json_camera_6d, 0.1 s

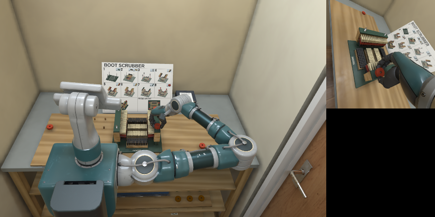R -28 86 1202, -7 77 64, -77 -45 45, 19, tips 6 31 122, 26 62 124, 6 67 124, -10 42 57, -22 42 52. Base. Camera 996, 7 -76 -64
{"arm": {"position": [-0.028, 0.086, 1.202], "rotation": [-0.635, 0.458, -0.622, -0.769, -0.452, 0.452], "gripper": 0.019, "thumb": [0.006, 0.031, 0.122], "index": [0.026, 0.062, 0.124], "middle": [0.006, 0.067, 0.124], "ring": [-0.010, 0.042, 0.057], "little": [-0.022, 0.042, 0.052]}, "base": [0.000, 0.000, 0.000]}

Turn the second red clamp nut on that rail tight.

{"arm": {"position": [-0.027, 0.083, 1.203], "rotation": [-0.644, 0.456, -0.614, -0.762, -0.458, 0.458], "gripper": 0.005, "thumb": [0.022, 0.069, 0.103], "index": [0.021, 0.048, 0.118], "middle": [0.005, 0.047, 0.115], "ring": [-0.010, 0.041, 0.057], "little": [-0.021, 0.042, 0.051]}, "base": [0.000, 0.000, 0.000]}
